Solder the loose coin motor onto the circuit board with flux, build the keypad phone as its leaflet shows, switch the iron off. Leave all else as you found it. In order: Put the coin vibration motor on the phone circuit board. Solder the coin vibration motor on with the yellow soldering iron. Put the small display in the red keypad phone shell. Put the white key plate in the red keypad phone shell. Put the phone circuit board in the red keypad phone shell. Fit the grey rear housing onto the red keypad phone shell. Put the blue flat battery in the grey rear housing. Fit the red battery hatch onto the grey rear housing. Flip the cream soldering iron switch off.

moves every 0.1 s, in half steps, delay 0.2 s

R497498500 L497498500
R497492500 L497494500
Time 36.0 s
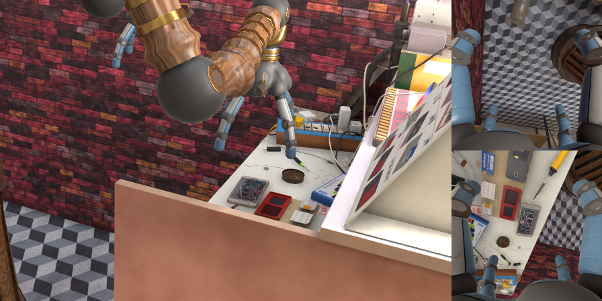C525 R527633574500600500436500577195t500390679i609500679m500609679r391500679e490576477 L453627685500600500564500423195t500610679i610500679m500390679r390500679e437562582

R497478500e503482503 L497480500e502480504
R497462500e503464503 L497464500e502464504
R497454500e503456503 L497454500e502456504
R496456499e503458503 L496456499e502458504
R497464500e500460503 L497464500e500460503
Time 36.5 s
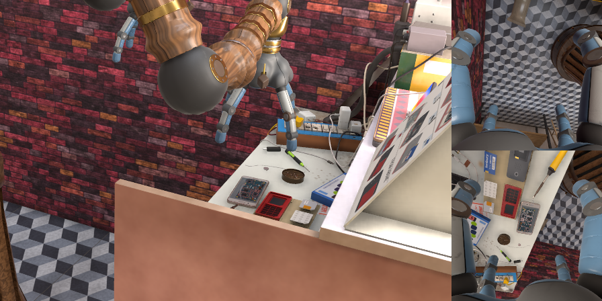C525 R527628574500600500436500577195t500390679i609500679m500609679r391500679e490572477 L453621685500600500564500423195t500610679i610500679m500390679r390500679e437558582

R497480500e500474503 L497482500e500474503
hold
hold
hold
hold
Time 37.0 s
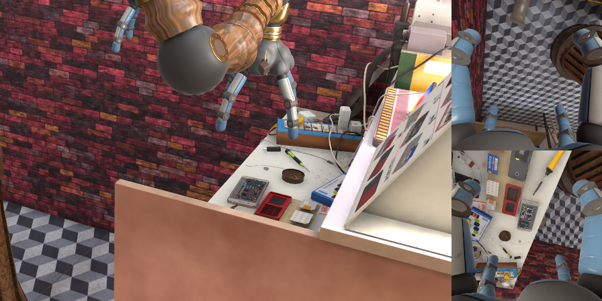C525 R527622574500600500436500577195t500390679i609500679m500609679r391500679e490564477 L452615685500600500564500423195t500610679i610500679m500390679r390500679e437550582

hold
Le486514507
Le465534513
Le452544516
R497498500 Le448544521
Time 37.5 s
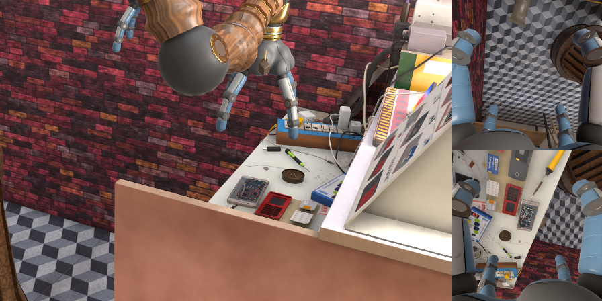C525 R527622574500600500436500577195t500390679i609500679m500609679r391500679e490564477 L453615685500600500564500423195t500610679i610500679m500390679r390500679e435551583

Le449540522
Le452538525
Le452536528
Le451532529
Le454528529
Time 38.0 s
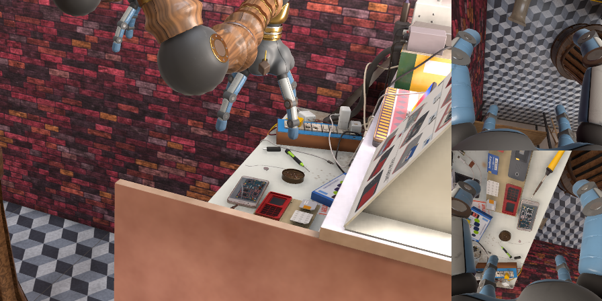C525 R527622574500600500436500577195t500390679i609500679m500609679r391500679e490564477 L453615685499600500564501423195t500610679i610500679m500390679r390500679e421563587

Le456524530
Le458522530
Le461520530
Le464518530
L497498500e465514528
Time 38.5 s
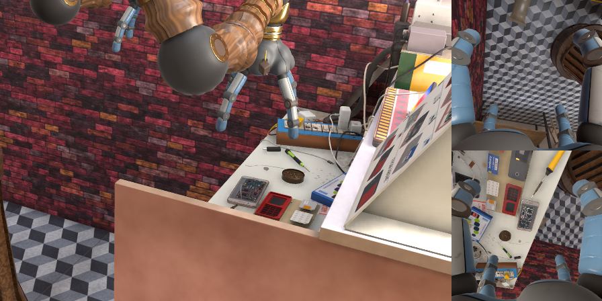C525 R527622574500600500436500577195t500390679i609500679m500609679r391500679e490564477 L453615685499600500564501423195t500610679i610500679m500390679r390500679e408571595

Le468512528
hold
hold
hold
hold
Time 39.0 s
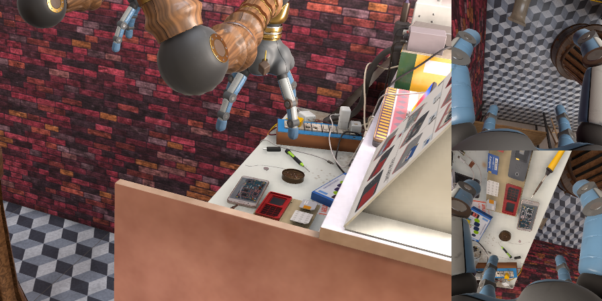C525 R527622574500600500436500577195t500390679i609500679m500609679r391500679e490564477 L452615685499600500564500423195t500610679i610500679m500390679r390500679e398575601

hold
R497498503
R496496507501500498500
R495492515503498500500e497504513
R496490520506498500500e496508517
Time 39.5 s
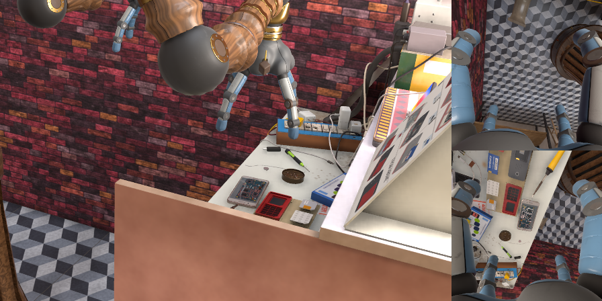C525 R527622574500600500436500577195t500390679i609500679m500609679r391500679e490564477 L453615685500600500564500423195t500610679i610500679m500390679r390500679e399575601

R496488526506498500500e496510520
R495486530506498500500e495510525
R494482534508498499500e491510526
R493482539510496501500e488512529
R492480540510496501500e485514532
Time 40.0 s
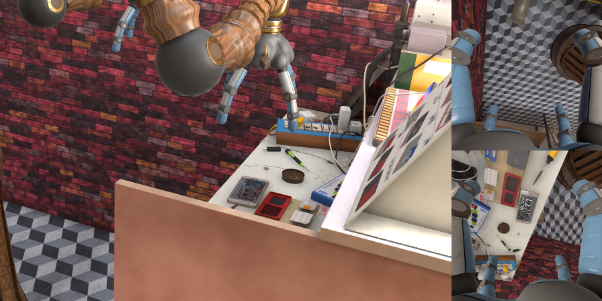C525 R527619581500600505434496575195t500390679i609500679m500609679r391500679e489566481 L453615685500600500564500423195t500610679i610500679m500390679r390500679e399575601

R492478543511498499500e483516535
R489478546513498500500e480518536
R487478546513496500500e477518539
R485478545513496500500e473518540
R483480544514498502500e468518541
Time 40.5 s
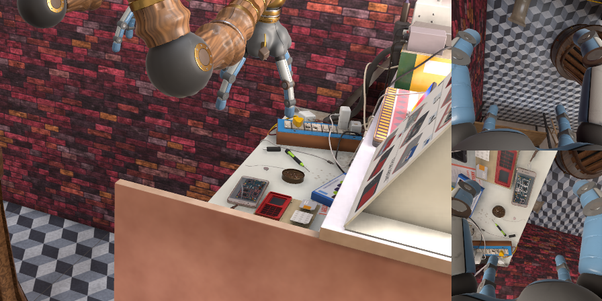C525 R525613593498599515432487572195t500390679i609500679m500609679r391500679e484570490 L452615685500600500564500423195t500610679i610500679m500390679r390500679e398575601

R482482543514498502500e463518540
R479484540513496503500e459516541
R476488537513498503500e456516542
R473492532513498503500e452516538
R471496525512498505500e449516535
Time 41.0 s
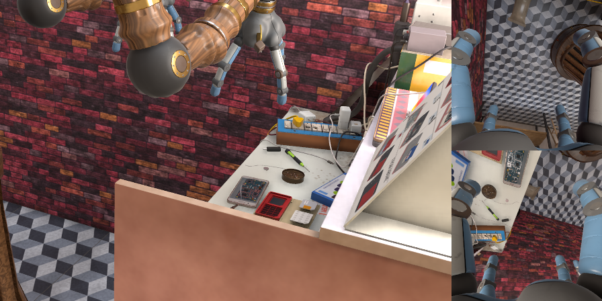C525 R521608606494596527430477568195t500390679i609500679m500609679r391500679e475575501 L452615685500600500564500423195t500610679i610500679m500390679r390500679e398575601

R469502521510498506500e444514534
R464508514510500506500e440512530
R459514507508500507500e437512525
R457520500506498508500e436510522
R454528492505498510500
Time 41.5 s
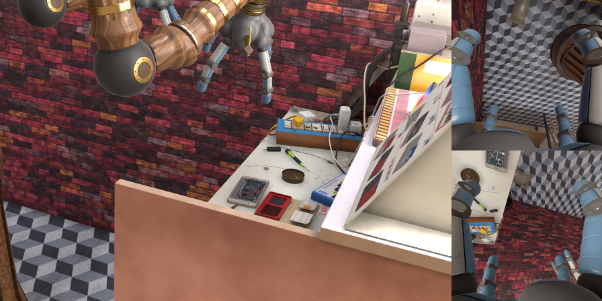C525 R512609612488592537431466564195t500390679i609500679m500609679r391500679e459579511 L452615685500600500564500423195t500610679i610500679m500390679r390500679e398575601

R452534485503500508500
R455532485502502504500e434502504
R463524494503504497500e444500497
R473516501502506491500e452500491
R480512499503508490500e457500489
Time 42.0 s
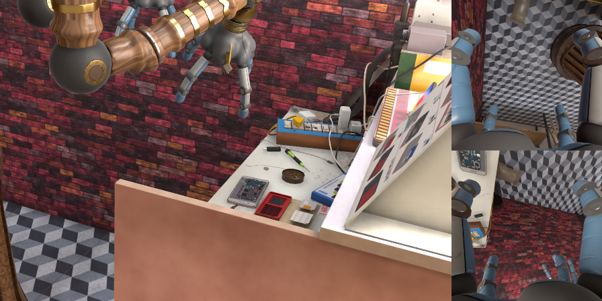C525 R500617610482590541434459562195t500390679i609500679m500609679r391500679e439581515 L452615685500600500564500423195t500610679i610500679m500390679r390500679e399575601

R484512494502508489500e458498485
R484514488500508487500e459496480
R484514481500506487500e459496478
R487516475500506487500e460496473
R488516471498506487500e462494470
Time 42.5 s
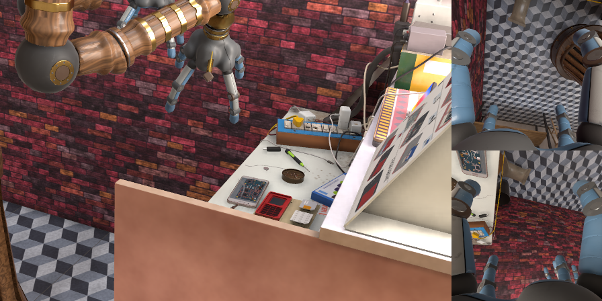C525 R496621609494590543434464566195t500390679i609500679m500609679r391500679e425581511 L452615685500600500564500423195t500610679i610500679m500390679r390500679e399575601

R492516467496506486500e465492467
R494516461496504486500e469492463
R495516454496502486500e469492460
R491520440492502488500e464490456
R481528418488500492500e459484452
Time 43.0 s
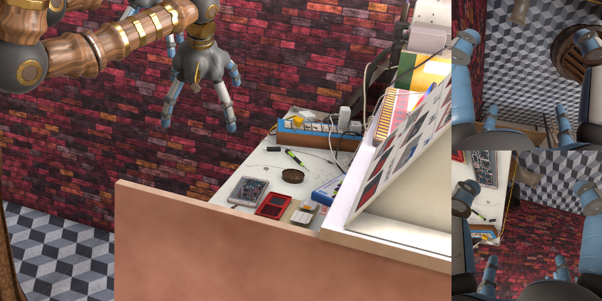C525 R494626600507591541433474569195t500390679i609500679m500609679r391500679e414579502 L452615685500600500564500423195t500610679i610500679m500390679r390500679e399575601

R471530401486498498500e455482454
R465530396483496501500e454480458
R465528399483496504500e459480462
R466524402482494506500
R467520403482494506500 L498500499
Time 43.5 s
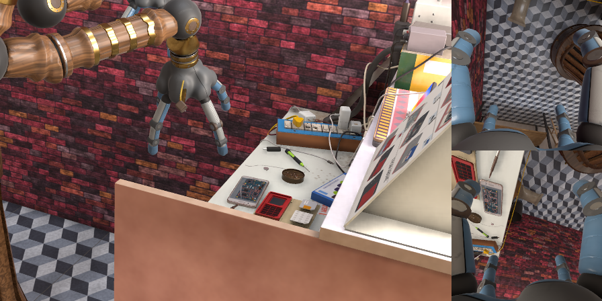C525 R488634575510595530431485570195t500390679i609500679m500609679r391500679e401574489 L452615685500600500564500423195t500610679i610500679m500390679r390500679e399575601

R467516406483496504500
R469512410483496504500
R471508417485494503500
R474506423486494504500
R478504428486496504500
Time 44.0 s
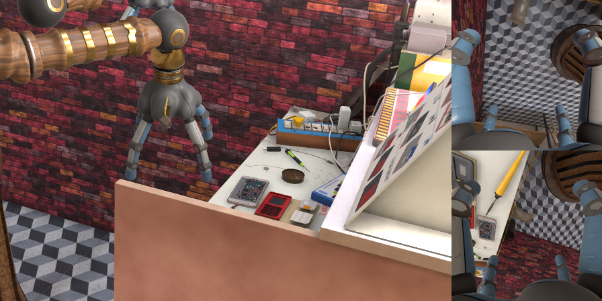C525 R479639549505599516428492569195t500390679i609500679m500609679r391500679e391567479 L452615685500600500564500423195t500610679i610500679m500390679r390500679e399575601

R478502434489496504500
R478500439489496504500
R483498446490496502500
R487498454492496501500
R489498461493498502500
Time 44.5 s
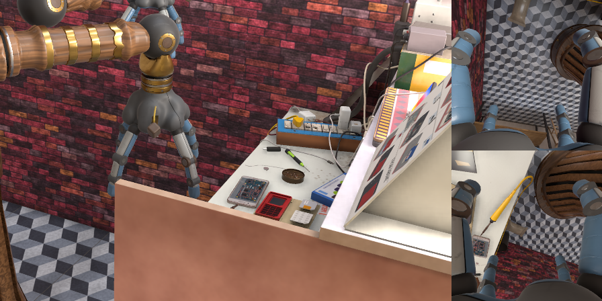C525 R473639530501600506425497566195t500390679i609500679m500609679r391500679e385561471 L452615685500600500564500423195t500610679i610500679m500390679r390500679e399575601

R489498470493498502500
R491498477
R493498484497500500500
hold
R497500497
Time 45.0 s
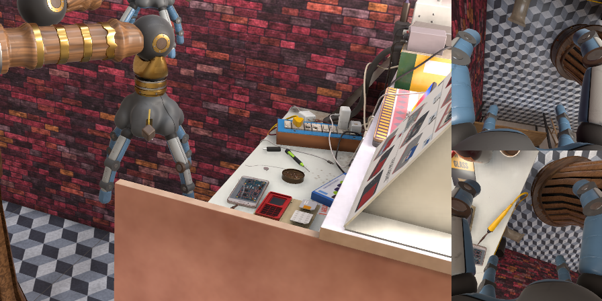C525 R471639521500600501424500564195t500390679i609500679m500609679r391500679e382558467 L452615685500600500564500423195t500610679i610500679m500390679r390500679e399575601

R498500499
hold
hold
hold
hold
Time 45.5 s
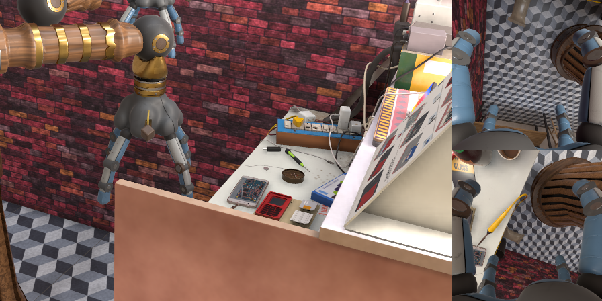C525 R470639521500600500424500565195t500390679i609500679m500609679r391500679e382558466 L452615685500600500564500423195t500610679i610500679m500390679r390500679e399575601

R496498499
hold
hold
hold
Li503500499r497500499
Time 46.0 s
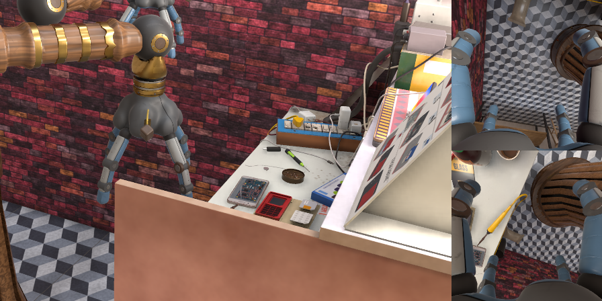C525 R470639521500600500424500565195t500390679i609500679m500609679r391500679e382557466 L452615685500600500564500423195t500610679i610500679m500390679r390500679e399575601

Li514500494r486500494
Li519500491r481500491
Li524500487r477500487
Li518500489r481500487
Li516500488r485500490
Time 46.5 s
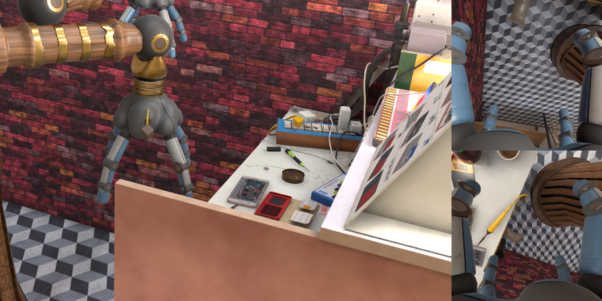C525 R470639521500600500424500565195t500390679i609500679m500609679r391500679e382557466 L452615685500600500564500423195t500610679i625500672m500390679r375500672e399575601

Li511500491r491500493
Li507500494r494500495
Rt500501500i499500500m500499500r501500500 Lt500499500m500501500r498500498
Rt500507500i494500500m500494500r506500500 L474506491500512500500t500493500m500507500
R498498499t500512500i488500500m500488500r512500500 L440516480500528500500t500488500m500512500
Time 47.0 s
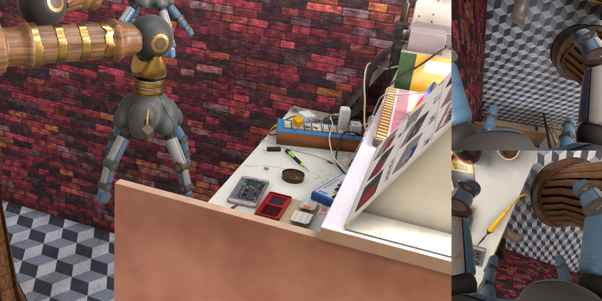C525 R470639521500600500424500565195t500390679i609500679m500609679r391500679e382557466 L452615685500600500564500423195t500610679i646500658m500390679r359500662e399575601

Rt500511500i489500500m500489500r511500500 L420520476500536500500t500489500m500511500
Rt500508500i489500500m500489500r511500500 L420518479498536499500t500492500m500511500
Rt500505500i489500500m500489500r511500500 L426516481498534499500t500494500m500511500
R500500500t500505500i489500500m500489500r511500500 L429518481498532499500t500495500m500511500e369504535
R501500498499498502500t500506500i489500500m500489500r511500500 L423522479497536500500t500494500m500511500e371494524
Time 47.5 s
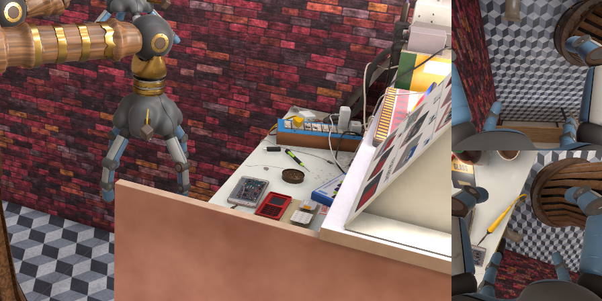C525 R470639521500600500424500565170t500405679i594500679m500594679r406500679e382557466 L436619680500600501541501409170t500595679i646500657m500406679r357500660e375581605

Rt500507500i489500500m500489500r511500500 L413524473497542500500t500493500m500511500e374488505
R500500497500500500500t500508500i489500500m500489500r511500500 L407524467496546499500t500492500m500511500e371482497
Rt500508500i489500500m500489500r511500500 L402526466496546499500t500492500m500511500
Rt500509500i489500500m500489500r511500500 L400526469498546499500t500492500m500512500
Rt500509500i488500500m500488500r512500500 L398526468498546499500t500492500m500512500
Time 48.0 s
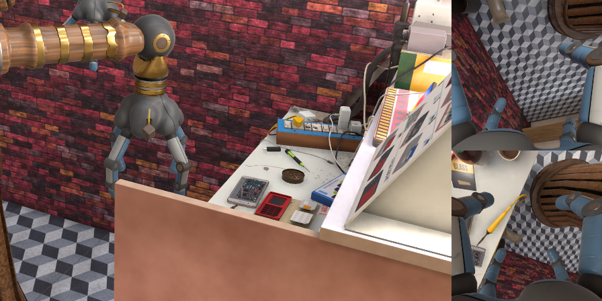C525 R470639521500600500423500564142t500415679i577500679m500577679r423500679e382558466 L414625674500600501503501400142t500584679i646500657m500423679r357500660e338579610

Rt500509500i488500500m500488500r512500500 L397526467497548500500t500492500m500512500
Rt500509500i488500500m500488500r512500500 L395526468497550500500t500492500m500512500e370430501
Rt500511500i488500500m500488500r512500500 L395528468497550500500t500492500m500512500e374420502
Rt500512500i487500500m500487500r513500500 L394528467498550499500t500489500m500512500e384412498
R503500500t500512500i487500500m500487500r513500500 L394528467498550499500t500488499m500513498e393408495
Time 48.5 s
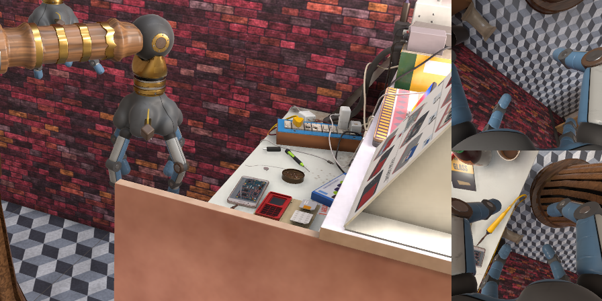C525 R470639521500600500423500564110t500430679i559500679m500559679r441500679e382558466 L386633666500600500458500409111t500572679i646500657m500441679r357500660e301564611

Rt500513500i487500500m500487500r513500500 L395526468498550499500t500488499m500513493
Rt500513500i487500500m500487500r513500500 L413522473500542500500t500488500m500512490e432428481
Rt500513499i493500499m500493499r507500499 L453510484500522500500t500489500m500511487e469466481
R503500497t500513499i493500499m500493499r507500499 Lt500489497m500512490e494492492
Rt500513500 Lt500488492m500511494
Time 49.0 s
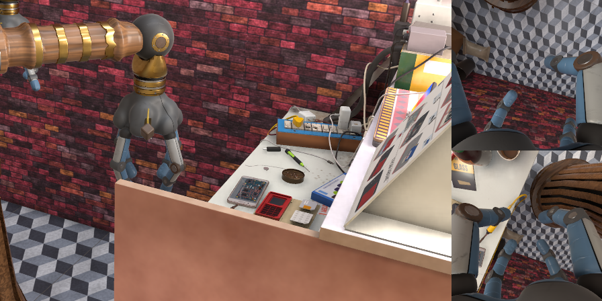C525 R470639521500600500423500564070t500450679i540500679m500540679r460500679e382558467 L359640658500600500424500435073t500553679i646500657m500461671r357500660e274541609

Rt500505498i490500497m500490497r510500497 Lt500490491m500510498
Rt500501500i499500500m500499500r501500500 Lt500490489m500506499
Rt500501500i500500501m500500501r500500501 Lt500488491m500505500
R503500500t500514495i484500493m500484493r516500493 Lt500490494m500505500
Rt500500501i501500501m500501501r499500501 L503500497t500493498m500505500
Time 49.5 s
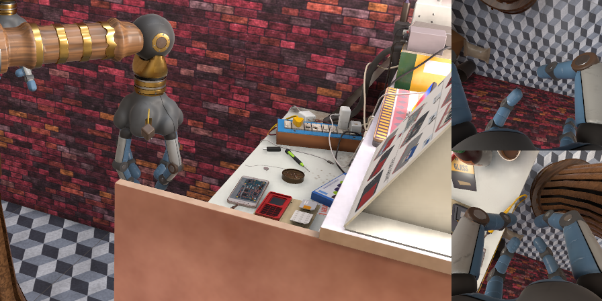C525 R470638521500600500423500564051t500462678i533500678m500533678r467500678e382558466 L359640658500600500424500436041t500535667i646500657m500475663r357500660e274540608

R504502498t500500501i499500500m500499500r501500500 Lt500496500
Rt500495503i510500504m500510504r490500504 Lt500496500
Lt500495500
Lt500497500
Lt500497498i498500502m500505497r498500498 B501501497
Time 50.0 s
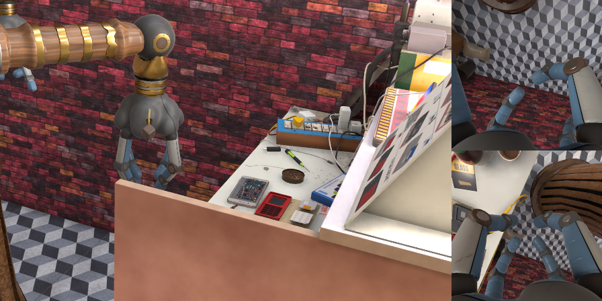C525 R471639520500600500423500564047t500465679i532500678m500532678r468500678e383558467 L359640658500600500424500435025t500524663i646500657m500480663r357500660e274540608

Lt500499500i500500501m500499500r497500497 B504503489
Lt500498499m500503499r497500498 B508506480
L503500503t500495497i497500503m500507496r501500500 B511509471
Lt500499501i501500499m500498501r497500497 B514511463
Lm500496502 B518513455
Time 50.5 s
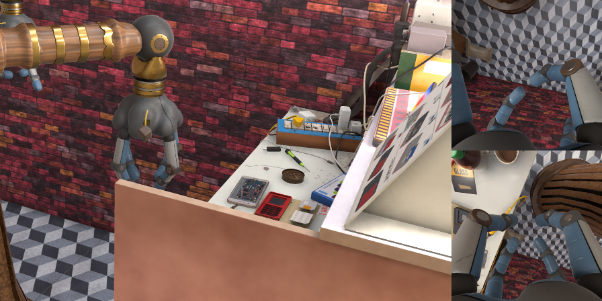C525 R470639519500600500426500567050t500465679i535500679m500535679r465500679e381558469 L365640661500600500421500439018t500521662i645500659m500483662r356500660e276540613

R502500501 Li502500498 B521515448
B523517441
B525518435
B528519430
B529520426
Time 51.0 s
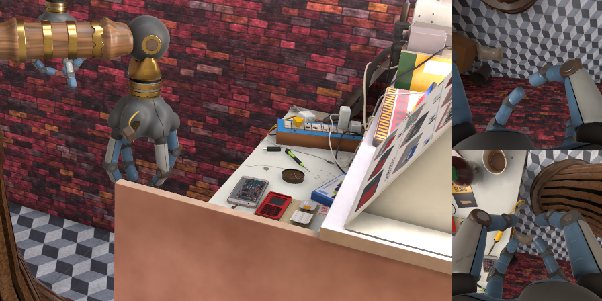C525 R468639516500600500441500580050t500465679i535500679m500535679r465500679e371558483 L393640676500600500410500455020t500520663i646500658m500481663r354500658e295540644

B530521423
B532522421
B532522420
B532522420
B531522421
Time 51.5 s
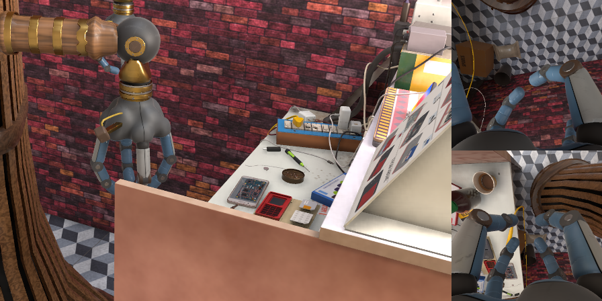C525 R464639512500600500466500594050t500465679i535500679m500535679r465500679e362558507 L438640687500600500401500483020t500520663i646500658m500480663r354500658e334540683

B531521422
B529520425
B528519430
B526518435
B523517440
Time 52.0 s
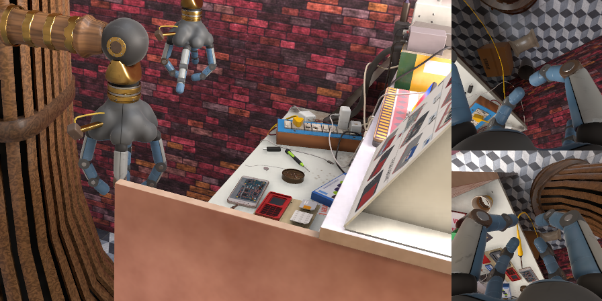C525 R460639509500600500495500600050t500465679i535500679m500535679r465500679e360558535 L486640683500600500401500513020t500520663i646500658m500480663r354500658e386540711

B520515447
B518513455
B515511462
B511509470
B508506479
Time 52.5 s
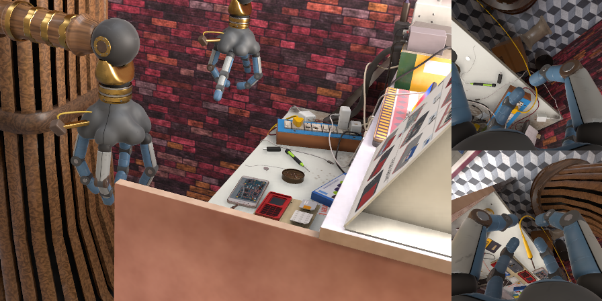C525 R456639507500600500516500599050t500465679i535500679m500535679r465500679e364558554 L517640673500600500406500533020t500520663i646500658m500480663r354500658e428540721

B504503488
hold
hold
hold
hold
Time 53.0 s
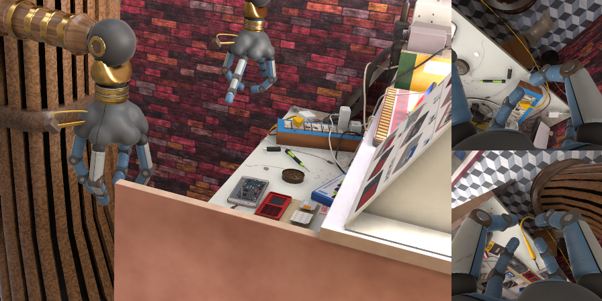C525 R455639507500600500521500598050t500465679i535500679m500535679r465500679e366558560 L525640669500600500408500538020t500520663i646500658m500480663r354500658e441540722

hold
hold
hold
hold
E500501
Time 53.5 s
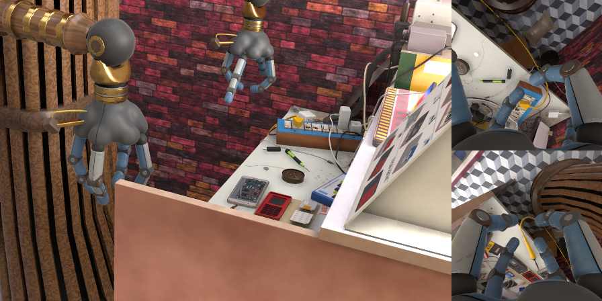C525 R455639507500600500521500598050t500465679i535500679m500535679r465500679e366558560 L525640669500600500407500538020t500520663i646500658m500480663r354500658e441540722

E500514
E499540
E499570
E499587
E499583
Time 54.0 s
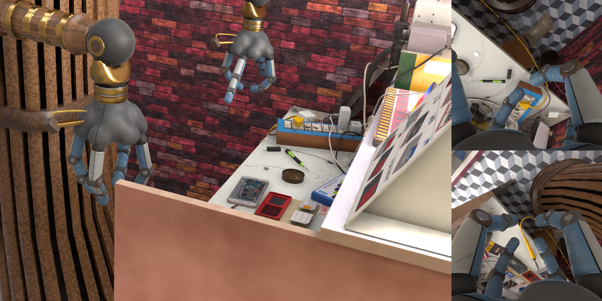C525 R454639507500600500521500598050t500465679i535500679m500535679r465500679e366558560 L525640669500600500407500538020t500520663i646500658m500480663r354500658e441540722

E499558
hold
hold
hold
hold
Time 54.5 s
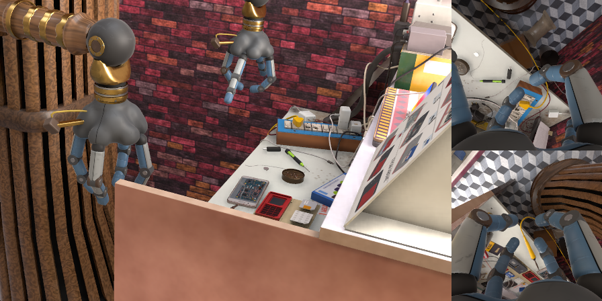C525 R454639507500600500521500598050t500465679i535500679m500535679r465500679e366558560 L525640669500600500407500538020t500520663i646500658m500480663r354500658e441540722

hold
hold
L517528456500484500500
L534556415500470500500
L542564396502466499500
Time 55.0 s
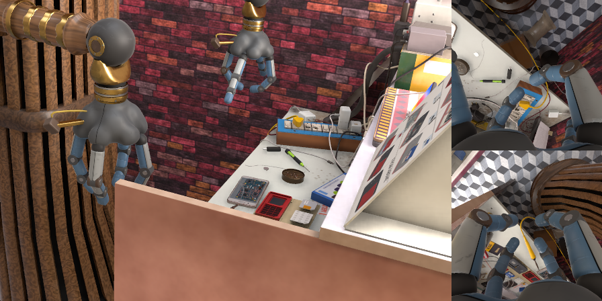C525 R454639507500600500521500598050t500465679i535500679m500535679r465500679e366558560 L525641669500600500407500536020t500520663i646500658m500480663r354500658e441540722

L542564396502464499500e540586408
L543564398500464500500e544576406
L538564402500466500500
L532564415502470499500
L527564433502476499500
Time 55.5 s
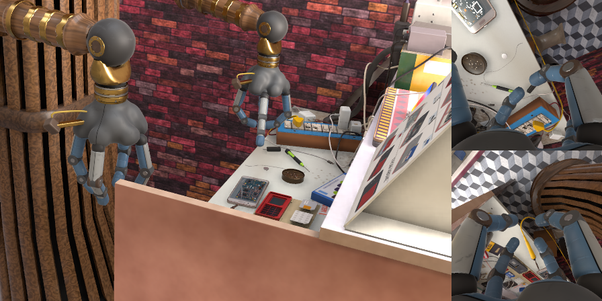C525 R455639507500600500521500598050t500465679i535500679m500535679r465500679e366558560 L536659641499600500400499504020t500520663i646500658m500480663r354500658e450563698

L515560462499488498500
L505554485499496498500
L499532498
hold
hold
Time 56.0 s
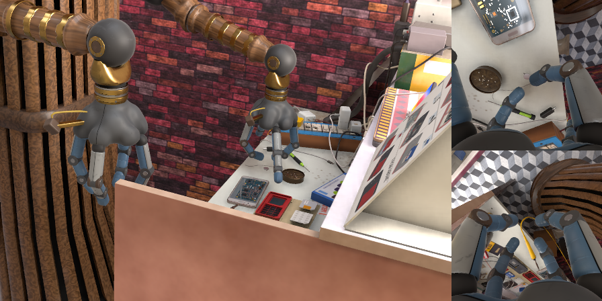C525 R455639507500600500521500598050t500465679i535500679m500535679r465500679e366558560 L541676629499600500401499488020t500520663i646500658m500480663r354500658e458573681

hold
hold
hold
L500516500500492500500e504502498
L500532500500486500500
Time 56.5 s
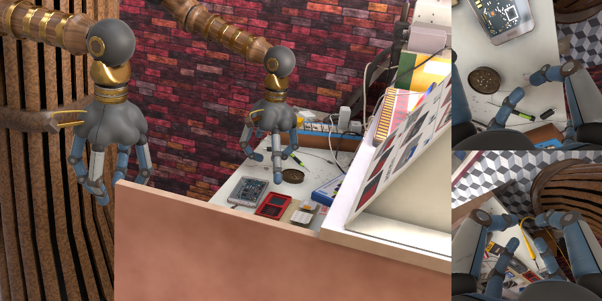C525 R455639507500600500521500598050t500465679i535500679m500535679r465500679e366558560 L541676629500600500401500489020t500520663i646500658m500480663r354500658e457573681

L500528500500490500500
L499516498
L499508498
hold
hold
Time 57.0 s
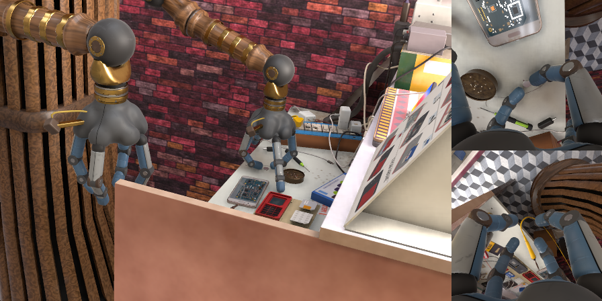C525 R455639507500600500521500598050t500465679i535500679m500535679r465500679e366558560 L541682629500600500402500482020t500520663i646500658m500480663r354500658e458574679

hold
hold
hold
L498498501
hold
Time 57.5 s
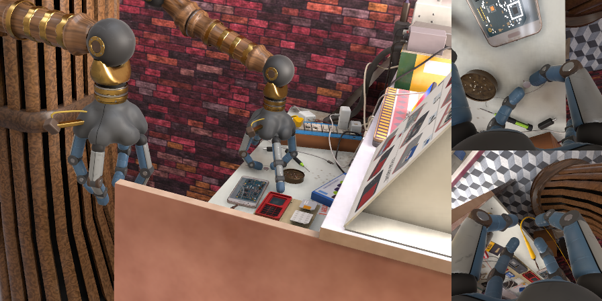C525 R455639507500600500521500598050t500465679i535500679m500535679r465500679e366558560 L541682629500600500402500482020t500520663i646500658m500480663r354500658e458574678

hold
L500500500
hold
Lt500495500m500505500
hold
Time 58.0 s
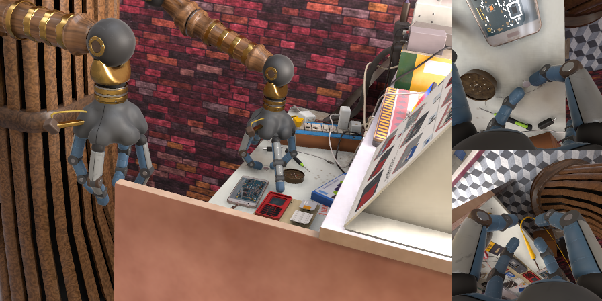C525 R455639507500600500521500598050t500465679i535500679m500535679r465500679e366558560 L541682629500600500402500482020t500520663i646500658m500480663r354500658e458574679

Lt500494500m500505500
Lt500494500m500505500
Lt500495500m500505500
Lt500499499m500501499
Lt500497496i498500502m500506495r502500502
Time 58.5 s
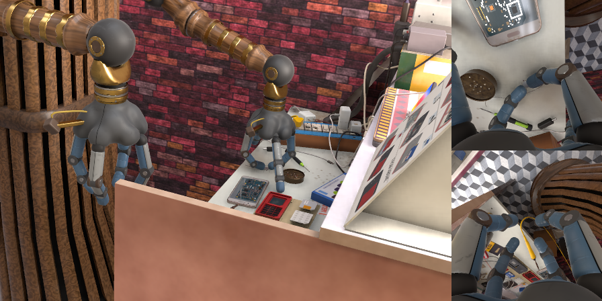C525 R455639507500600500521500598050t500465679i535500679m500535679r465500679e366558560 L541682629500600500402500482008t500513664i646500658m500486664r354500658e458574679

Lt500494494i493500506m500510491r508500506
Lt500492493m500513490
Li492500506r508500506
Lt500491493i492500506r508500506
Li492500506m498513490r508500505
